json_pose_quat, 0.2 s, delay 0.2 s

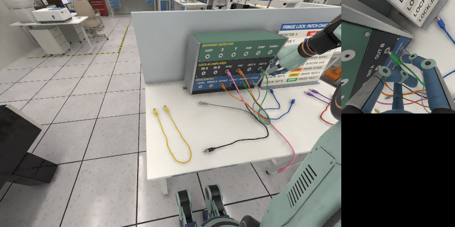R 535 -332 998, 56 0 -83, -83 -1 -56, 27, tips 0 29 108, 15 8 146, -16 8 146. Base. Head -9 49. Camera 96 198 1276, 65 -10 -75, -15 -99 0
{"arm": {"position": [0.535, -0.332, 0.998], "rotation": [0.208, -0.677, 0.674, -0.210], "gripper": 0.027, "thumb": [0.000, 0.029, 0.108], "index": [0.015, 0.008, 0.146], "middle": [-0.016, 0.008, 0.146]}, "base": [0.000, 0.000, 0.000], "head": [-0.150, 0.851]}

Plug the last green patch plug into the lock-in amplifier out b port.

{"arm": {"position": [0.535, -0.332, 0.995], "thumb": [0.000, 0.029, 0.109], "middle": [-0.015, 0.008, 0.146]}, "head": [-0.153, 0.851]}
